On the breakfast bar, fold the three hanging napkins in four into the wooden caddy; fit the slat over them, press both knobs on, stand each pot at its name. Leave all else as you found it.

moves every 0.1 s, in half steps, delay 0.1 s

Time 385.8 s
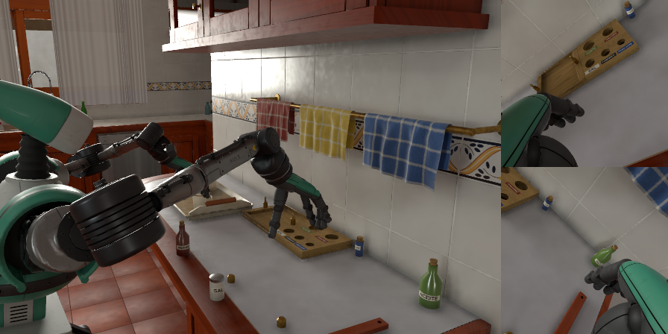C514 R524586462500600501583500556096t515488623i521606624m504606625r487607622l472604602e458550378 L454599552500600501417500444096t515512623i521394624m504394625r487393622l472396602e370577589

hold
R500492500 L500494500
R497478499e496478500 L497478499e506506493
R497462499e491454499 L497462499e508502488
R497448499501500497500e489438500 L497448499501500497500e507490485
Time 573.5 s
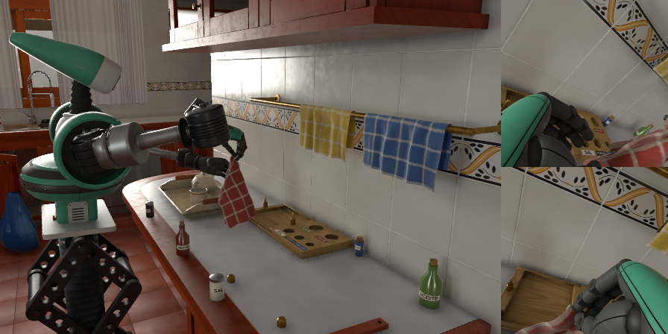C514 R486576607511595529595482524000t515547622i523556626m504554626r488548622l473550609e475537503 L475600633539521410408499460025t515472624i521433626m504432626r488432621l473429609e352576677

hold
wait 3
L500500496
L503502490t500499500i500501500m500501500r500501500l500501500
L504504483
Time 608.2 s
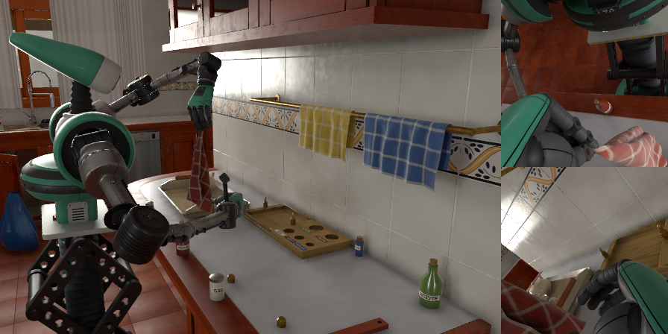C514 R474607581438516577578503562032t515524624i521571625m504573625r487572622l473574609e443589457 L458552608510597524539474588000t514451622i522448626m505449627r488453622l472451609e399524657

R453508541501486504500m500496500l500497500e512520527
R458508541501488504500t500507499i500497500m500499500r500497500l500497500
R469506533501490502500t500501500i500499500m500499500
R482504520t500504499i500498500m500499500
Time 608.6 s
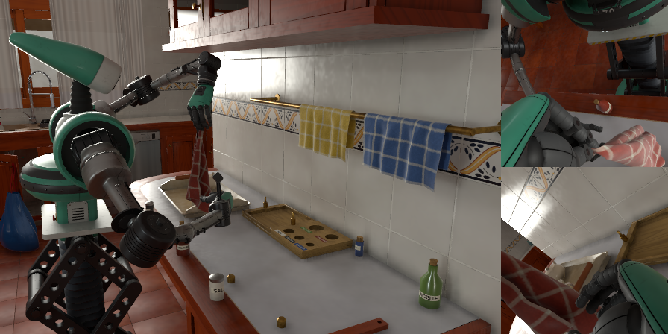C514 R464609590431514571572504570025t515527624i521567625m504568625r487567622l472570609e445593462 L458552608510597524539474588000t514451622i522448626m505449627r488453622l472451609e399524657

R491500510500498500500t501513496i500493498m500496499
Rt500499500i500501500m500501500
Rt500505499i500497499m500498500
Rt499492503i500504502m500500501
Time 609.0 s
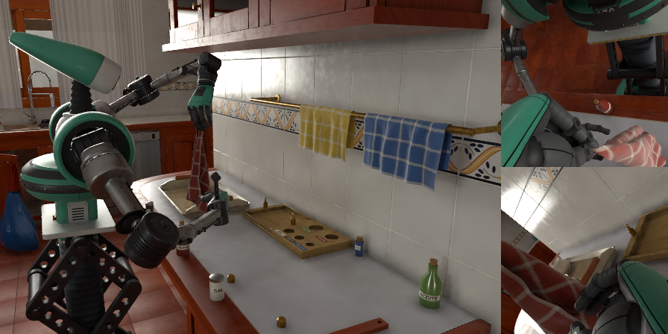C514 R461609592429513569570505572013t516536622i521562624m504566624r487567622l472569609e446594464 L458552608510597524539474588000t514451622i522448626m505449627r488453622l472451609e399524657

Ri500502501
hold
hold
hold
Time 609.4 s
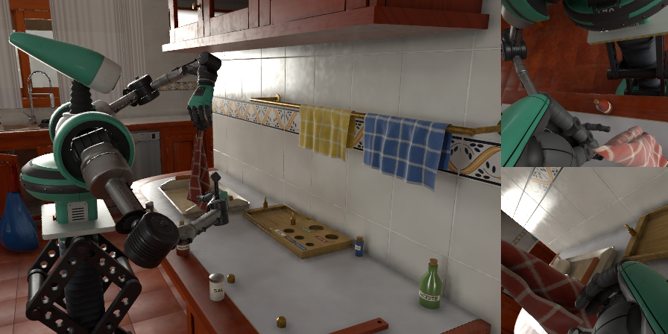C514 R461609592429514569570505571022t515529625i521566626m504566625r487567622l472569609e446594464 L458552608510597524539474588000t514451622i522448626m505449627r488453622l472451609e399524657

hold
R500500500
hold
R499500503
R496500506
R492504512i500499500m500499500r500499500l500499500
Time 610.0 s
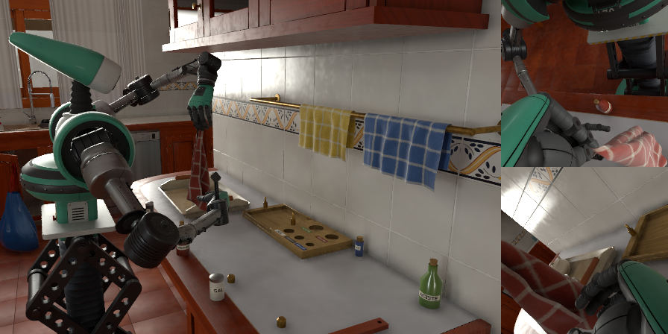C514 R461609593429514569570505571022t515528625i521566625m504566625r487567622l472569609e446594464 L458552608510597524539474588000t514451622i522448626m505449627r488453622l472451609e399524657

R487506522
R481508529
R480508531
R483506528
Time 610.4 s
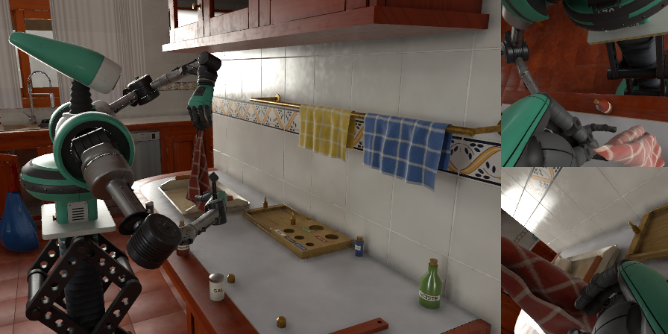C514 R459610597429513569570505572022t515528625i521565625m504565625r487566622l472568609e447596467 L458552608510597524539474588000t514451622i522448626m505449627r488453622l472451609e399524657

R488504519
R493502509
R497502503
hold
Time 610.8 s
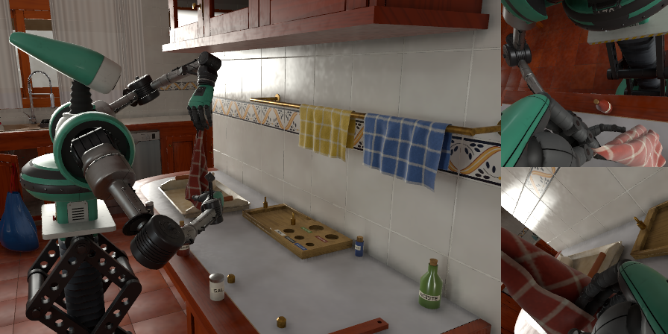C514 R456612601429514569570505572021t515528625i521565625m504565625r487566622l472568609e448598470 L458552608510597524539474588000t514451622i522448626m505449627r488453622l472451609e399524657

hold
hold
Rt500503500i500499500m500499500r500499500l500498500
Rt500506500i500495500m500495500r500495500l500494500
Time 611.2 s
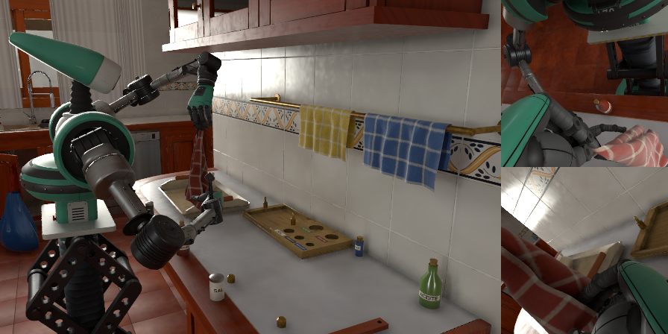C514 R456612601429514569570505571021t515528625i521565625m504565625r487566622l472568609e448598470 L458552608510597524539474588000t514451622i522448626m505449627r488453622l472451609e399524657

Rt500506500i500495500
Rt500506500i500494500m500495500r500495500l500494500
Rt500506500i500494500m500495500r500495500l500494500
Rt500506500i500494500m500495500r500495500l500494500
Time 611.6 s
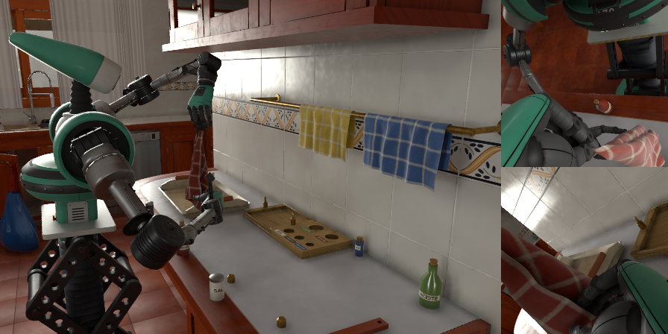C514 R456612601429514569570505571010t515534625i521560626m504560625r487561622l472562610e448598470 L458552608510597524539474588000t514451622i522448626m505449627r488453622l472451609e399524657

Rt500506500i500494500m500495500r500495500l500494500
Rt500507500i500494500m500495500r500495500l500494500
Rt500507499i500494499m500495499r500495500l500494500
Ri500492498m500494500r500494500l501495500
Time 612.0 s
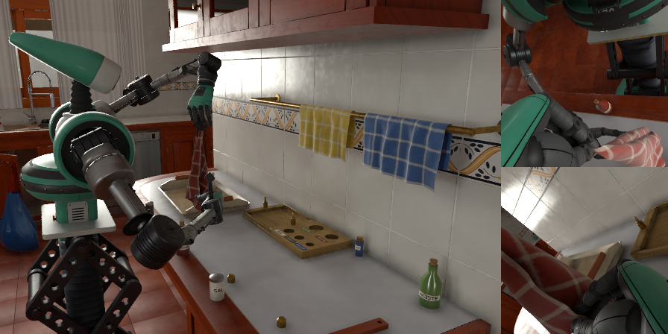C514 R456612601429514569570505571000t515540625i521554626m504554626r487555622l472554610e448598470 L458552608510597524539474588000t514451622i522448626m505449627r488453622l472451609e399524657

Rt501504499i500495499m500494500r500494500
Rt501503499m500494500
Rt502516495i499490497m500496497
Rt504532487i498483493m501493495
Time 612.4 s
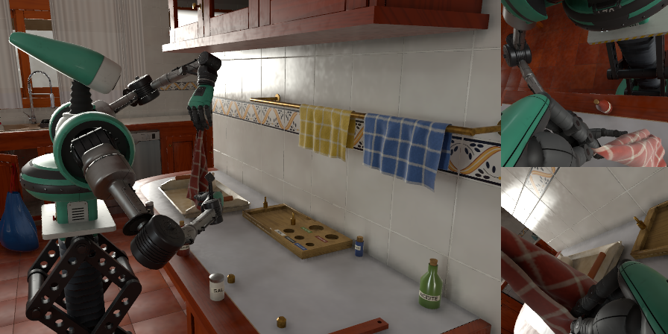C514 R456612601429514569570505571000t514539626i522552626m504550627r487548622l473549610e448598470 L458552608510597524539474588000t514451622i522448626m505449627r488453622l472451609e399524657

Rt506545477i497477489m501490493
Rt507544476i497476488
Ri500475488
Rt508539478
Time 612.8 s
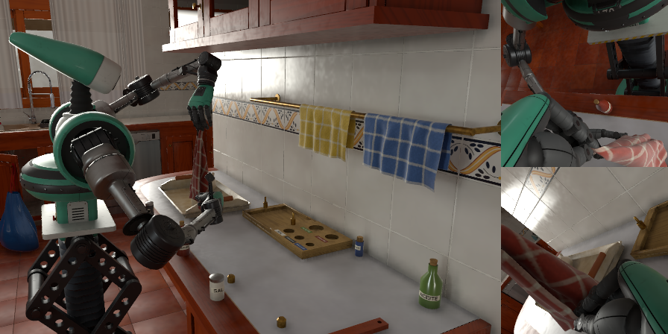C514 R456612601429514569570505571000t512545625i521550626m501550626r487547622l473549610e448598470 L458552608510597524539474588000t514451622i522448626m505449627r488453622l472451609e399524657

hold
hold
hold
hold
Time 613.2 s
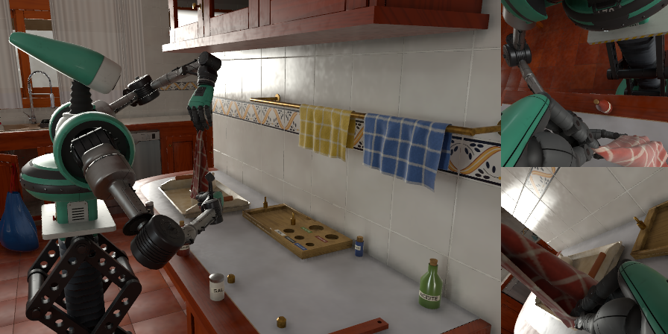C514 R456612601429514569570505571000t512546624i521550626m501551626r487547622l473549610e448598470 L458553608510597524539474588000t514451622i522448626m505449627r488453622l472451609e399524657

hold
hold
hold
hold
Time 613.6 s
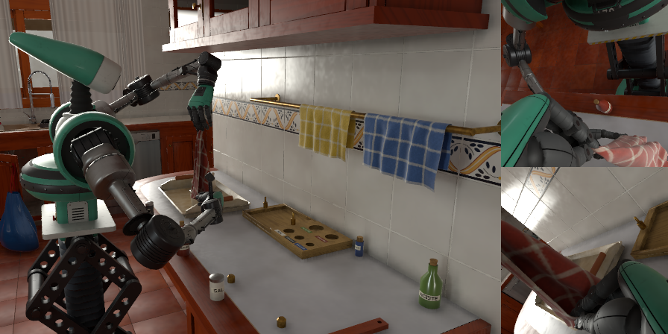C514 R456612601429514569570505571000t512546624i521550626m501551626r487547622l473549610e448598470 L458552608510597524539474588000t514451622i522448626m505449627r488453622l472451609e399524657

hold
hold
hold
hold
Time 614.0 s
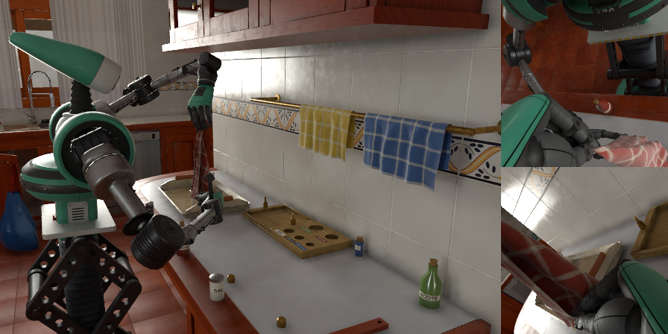C514 R456612601429514569570505571000t512546624i521550626m501551626r487547622l473549610e448598470 L458552608510597524539474588000t514451622i522448626m505449627r488453622l472451609e399524657

hold
hold
R502498495499500498500 L500498500499502498500
R507494489497504497500 L500500500499504498500
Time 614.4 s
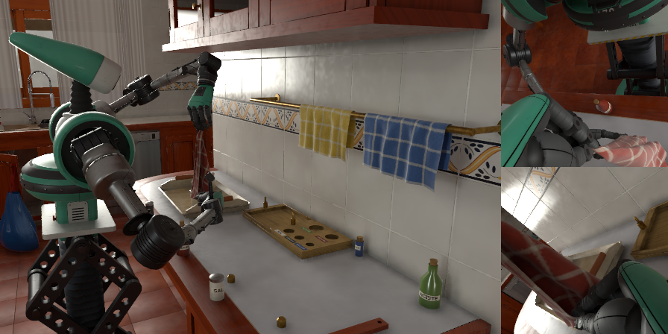C514 R456612601429514569570505571000t512546624i521550626m501551626r487547622l473549610e448598470 L458552608510597524539474588000t514451622i522448626m505449627r488453622l472451609e399524657

R513490478493508492500 L500502500499504498500
R520488469489510489500 L503502501499506496500
R529484457486514484500 L503504501497510493500
R535478451482516481500 L503506503497512493500
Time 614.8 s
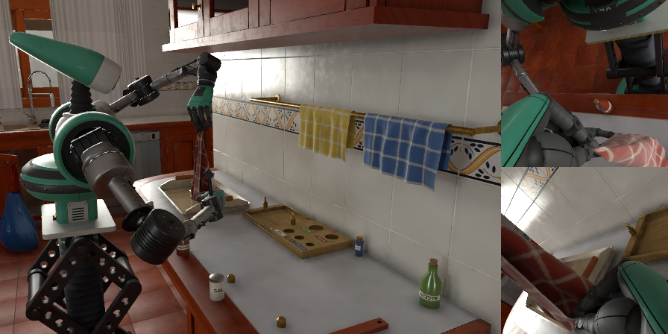C514 R459610597433520571573504568000t512546624i521550625m501551626r487547622l473549610e450592465 L458553609513596523541474587000t514451622i522448626m505449627r488453622l472451609e399524658

R536474448482516479500 L503508503497512493500
R537472450482516479500 L503510503495514491500
R536470453482514479500 L503510503494514489500
R533470456483512478500 L506510504494514489500
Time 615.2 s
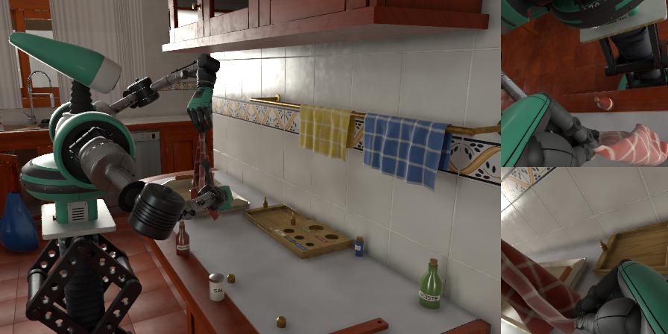C514 R467606587446539575581501558000t512546624i521550625m501551626r487547622l473549610e452573456 L460555609520596519547473584000t514451622i522448626m505449627r488453622l472451609e398526659

R531472458483510477500 L505510502495514491500
R530470461483508477500 L505512502495514491500e493508509
R529470464485504478500 L505512502492514490500e491506510
R527470464485502478500 L506514504492516490500e493514511
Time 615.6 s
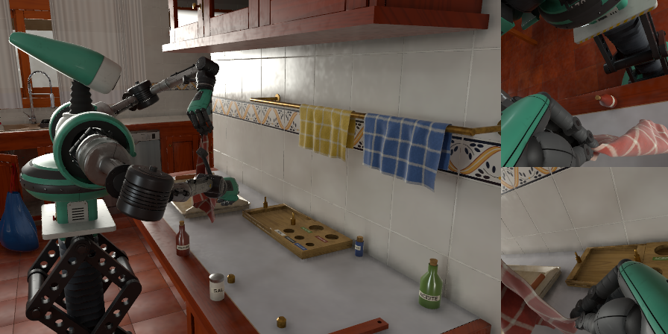C514 R474601577460556572585494552000t512546624i521550625m501552626r487547622l473549610e448562450 L461557609528595513554473580000t514451622i522448626m505449627r488453622l472451609e397529662

R528468466485500476500 L504516505492516490500e492520514
R528466466484498474500 L506516504491516488500
R526464467482496475500 L508516504489516487500
R525462469480494475500 L508518504489518489500t508471482
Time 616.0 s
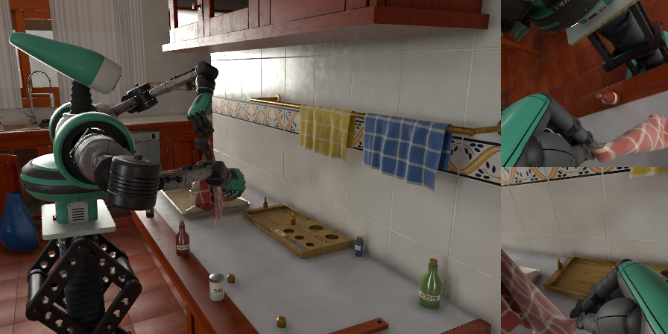C514 R480595570471570566584485552000t512546624i521550625m501552626r487547622l473549610e443556446 L463560610536593503561474575000t512449621i522449626m505445628r488453622l472451609e396532664

R524462474478496476500 L508520504489518489500m500518490
R525464476480496475500 L508520505489516487500
R520464480480498475500 L506520504489516487500i497522489
R515466484480500475500 L506520504489516489500
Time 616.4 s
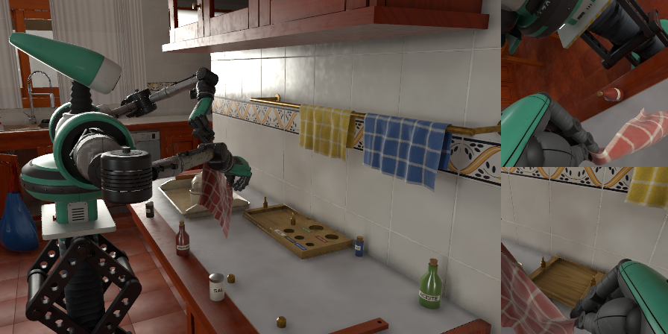C514 R486588563483582554579479557000t512547624i521550625m501552626r487547622l473549610e441553445 L465564610544589491568474569000t510448621i521453625m502444629r488453622l472451609e394537667

R511470489480502475500 L504520505489516489500t510473483
R509472495481502477500 L503520503489516489500
R507474497483504477500 L503520503490514491500
R507476497482504475500 L503520503490514491500e494514507
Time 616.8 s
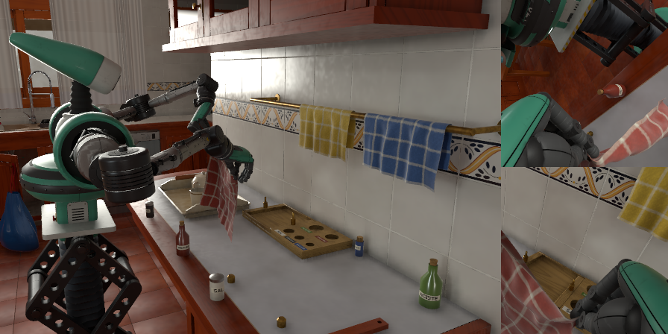C514 R489582560499591542575474560000t512547624i521550626m501552626r487547622l473549610e442553446 L466568610549584479573473563000t510447620i521456624m501444629r488453622l472451609e392542669

R507476497482504475500 L503520503490514491500
R504478499483506477500 L503518501490514491500t510473484
R502482499485506478500 L503516501491512493500
R503486501487504483500 L501512502493510494500
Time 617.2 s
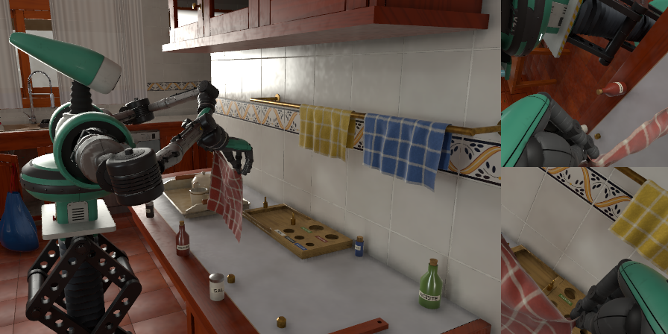C514 R491577559516594530572468561000t512547624i521550626m501552626r487547622l473549610e445554448 L467572610552579468578472557000t510447620i521456623m501444629r488453622l472451609e391546671

R501490502491502488500 L500508500494506496500t510473484
R500494500495502493500 L500506500
hold
R500498500499500498500
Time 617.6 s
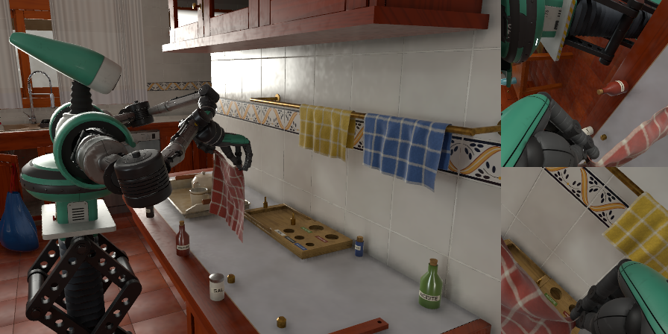C514 R492575559526594523571466562000t512547624i521550626m501552626r487547622l473549610e448555450 L467574610553576462579472554000t510446620i521456623m501444629r488453622l472451609e390549671

hold
hold
L500500500500502500500
hold
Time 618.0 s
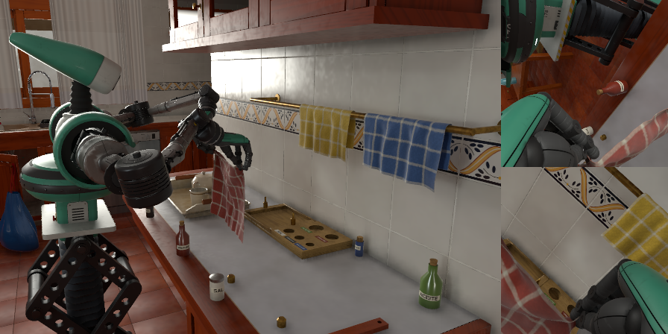C514 R492575559526594523571465562000t512547624i521550626m501552626r487547622l473549610e448556450 L467575610553576462579472554000t510446620i521456623m501444629r488453622l472451609e390549671

L500498500500500500500
hold
hold
hold
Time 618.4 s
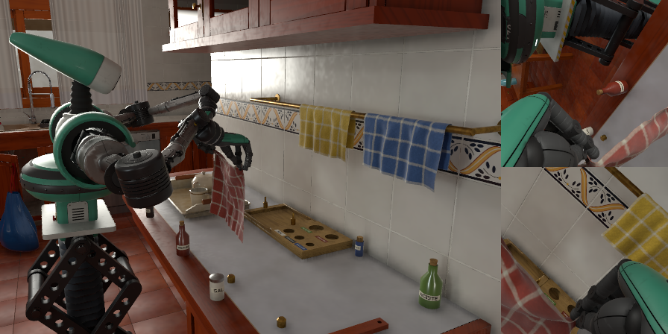C514 R492575559526594523571465562000t512547624i521550626m501552626r487547622l473549610e448556450 L467574610552576462580472554000t510446620i521456623m501444629r488453622l472451609e390549671

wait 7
R500504500499496503500 L500504500
R500508500500492506500 L498508501
R501514497503484509500 L498514501499500503500
R503522497505478513500 L498520501
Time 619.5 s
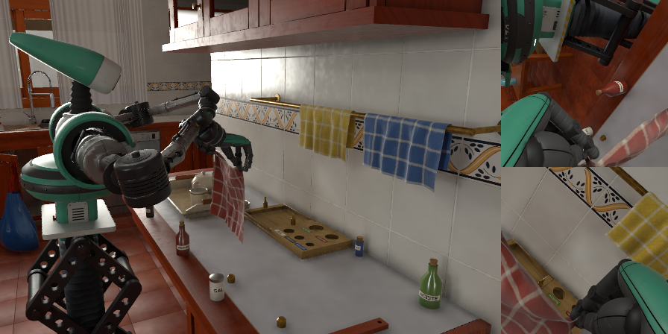C514 R492576559523594524569467564000t512547624i521550625m501552626r487547622l473549610e448555449 L467576610552576462580472554000t510446620i521456623m501444629r488453622l472451609e390549671

R505530496506474515500 L501530502499500503500
R505536496507474514500 L501536502499500503500
R505540496508480510500 L501540502e493512505
R503542497509486507500 L501542502e491510505
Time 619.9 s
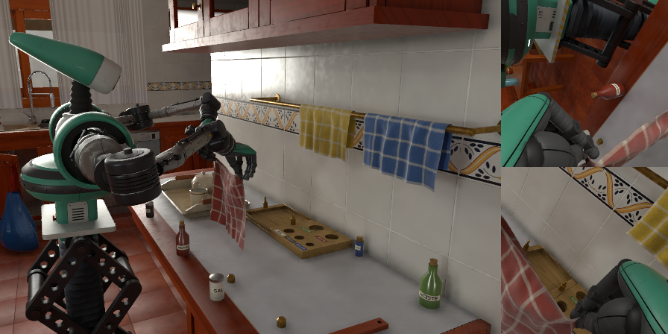C514 R492583559509595531559470575000t511547624i521549625m501552626r487547622l473549610e444554447 L467582611551577461580475554000t510446620i521456623m501444629r488453622l472451609e390552672

R504546499510490503500 L503546503e496516501
R507548502508494499500 L508546504501500497500e496518501
R515552507507498495500 L515550507502500495500e501516497
R523554511507500495500 L524554512504500492500
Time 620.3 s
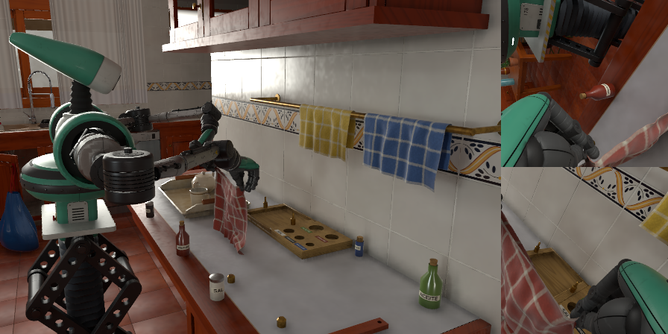C514 R494593559505593537555467577000t511547624i521549625m501552626r487547622l473549610e442554446 L468592611552576461580473554000t510446620i521456623m501444629r488453622l472451609e389555672

R529546515508500493500 L532546516505500492500
R533548515509500495500 L532548518504500494500
R537542518509500495500 L537540518504500494500
R539540518507500495500 L539540518504500494500
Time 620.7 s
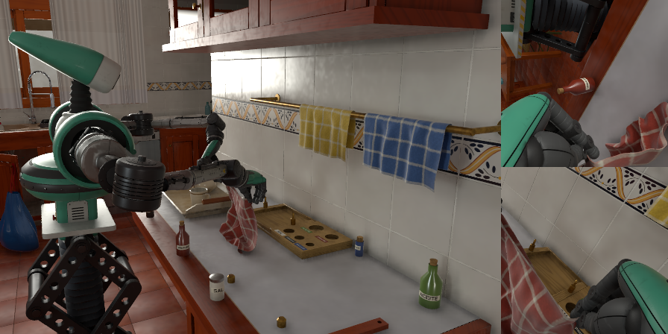C514 R500602562509590542554460575000t511547624i521549625m501552626r487547622l473549610e446558448 L474602615555575463579468553000t510446620i521456623m501444629r488453622l472451609e391559671

R539540518506502493500 L539538518504498494500
R539540518506502493500e523524521 L539540520504498494500
R541540519507506495500 L542540521502500495500e525510482
R544540522505508496500 L544542522502500495500e528508479
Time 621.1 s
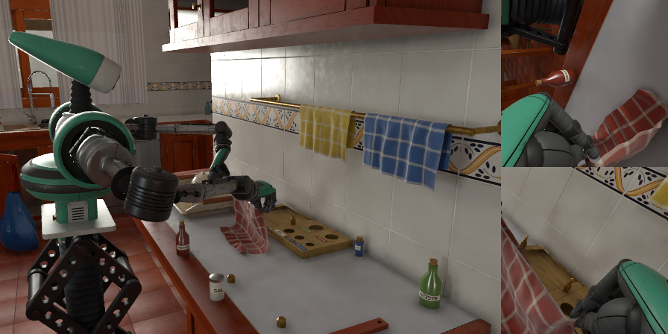C514 R509611566513588546553455572000t511547624i521549625m501552626r487547622l473549610e451564453 L483611619558574465577464552000t510446620i521456623m501443629r488453622l472451609e396562667

R542542521505512496500 L542540521504500494500
R536542516506512493500 L534544517504500494500
R518542508506512493500 L519540510
R500540500505510496500 L500540500502498495500
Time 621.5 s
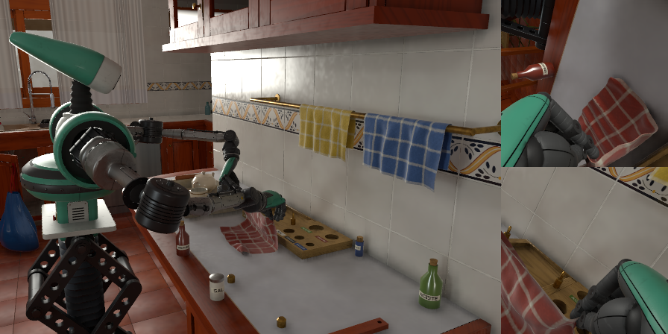C514 R517620571519586548556451566000t511547624i521549625m501552626r487547622l473549610e454572458 L491620623560573467576460551000t510446620i521456623m501444629r488453622l472451609e401565663

R477540489505508496500 L477538489504498494500
R461538480504506494500 L459538481505500496500
R453536477 L454534479
R455532476 L454534479e469508520
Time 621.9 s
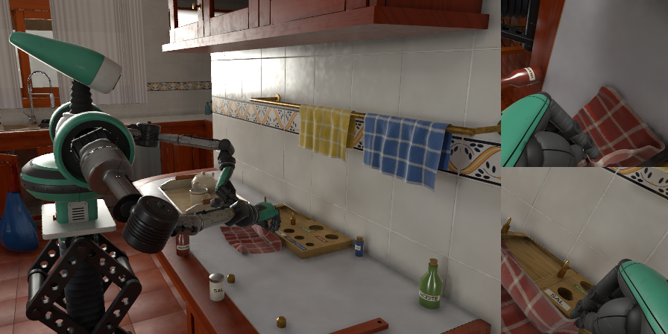C514 R512628568524584550558447562000t512547624i521549625m501552626r487547622l473549610e448582457 L486628621562572469575457550000t510446620i521456623m501444629r488453622l472451609e398568665

R461530480 L459528481e473502519
R464526484 L466524483
R474516488 L476514488500500500500
R485510493 L485510493
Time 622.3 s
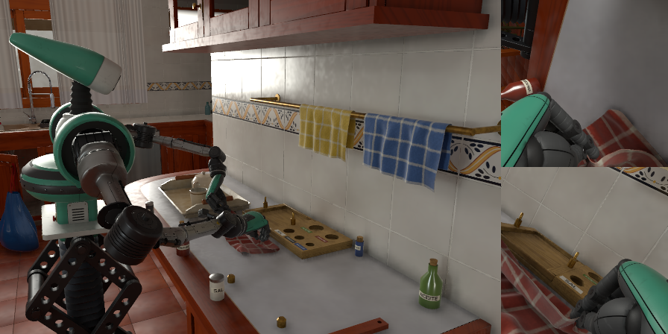C514 R504634564524583550558447561000t512547624i521549625m501552626r487547622l473549610e440587453 L478634617562571469575457550000t510446620i521456623m501444629r488453622l472451609e392570668

R492504496 L490504497
hold
hold
hold
R500494500 L500494500
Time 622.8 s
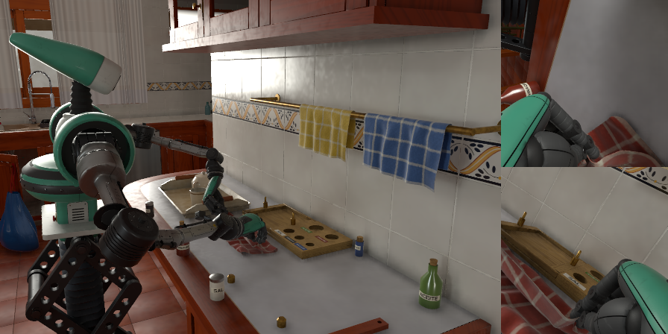C514 R503635563524583549558447561000t512547624i521549625m501552626r487547622l473549610e438587452 L476635616563572469575457550000t510446620i521456623m501444629r488453622l472451609e391570669

R500484500 L500486500498500501500
R502470499498498501500 L501472502
R502458499497494503500 L499458503499500503500
R502444499494492507500 L499442503498500505500
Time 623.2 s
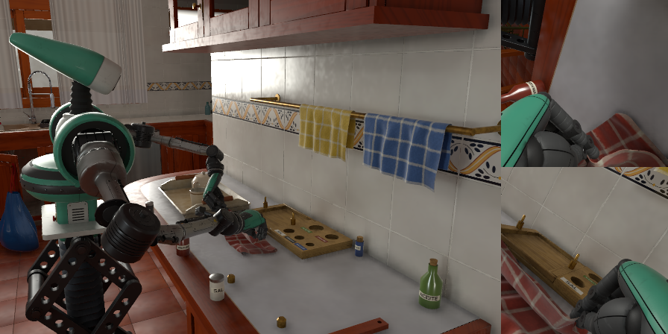C514 R503631563523584549558448563000t512547624i521549625m501552626r487547622l473549610e439585452 L476631616562572468575457551000t510446620i521456623m501444629r488453622l472451609e391570669

R502434499492490507500 L499434503496500508500
R500428496493490509500 L497430499495500508500e505470502
R495430493492490512500 L492430496493500509500e503470503
R485430488491488516500 L482432492493500509500e498474505
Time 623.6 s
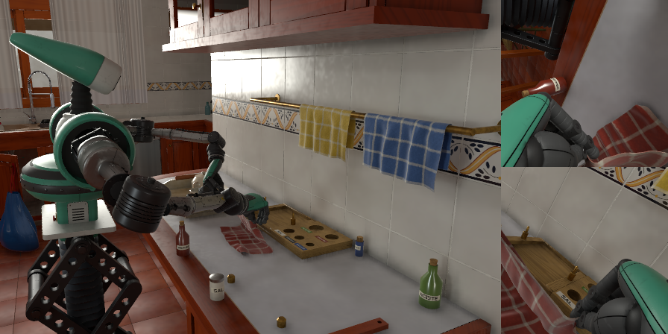C514 R503617563515588546556454569000t511547624i521549625m501552626r487547622l473549610e446569450 L476617616558574466577463552000t510446620i521456623m501444629r488453622l472451609e391565670

R476432488492486520500 L472434489492500512500
R469432486493486522500 L467432485492502512500
R465434485494486524500 L464436484492502514500
R464436484494488524500 L463438482492500514500
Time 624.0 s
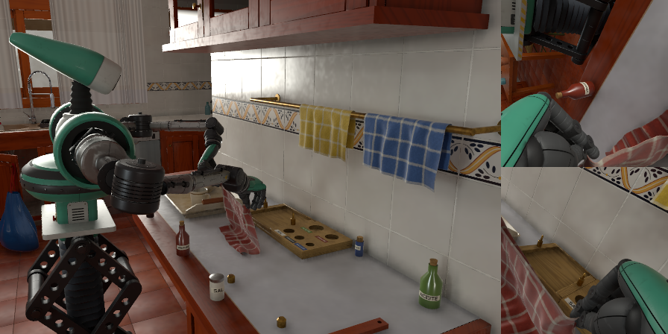C514 R497604560499591541555466577000t511548624i521549625m501553626r487547622l473549610e445559448 L470603613552576462580472554000t510446620i521456623m501444629r488453622l472451609e390560671

R466438483496488523500 L464440484492500512500e491480505
R466438483496490523500 L463440482492500512500e488478507
R466442483496492523500 L463444482493500511500e488480507
R467454485495492521500 L467454485493500509500e489488506
